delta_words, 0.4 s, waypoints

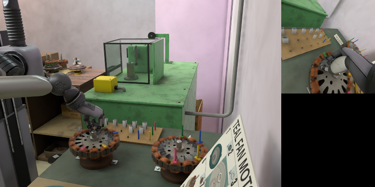R -168 365 751, -8 98 17, 99 6 9, 1, tips 12 28 105, 13 47 105, 5 37 60, -8 34 53. Base. Camera 449, -1 31 95, 100 3 0

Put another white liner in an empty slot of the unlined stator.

R down 2 open 3t500497500i500503500m500500501r500500501 B500500500
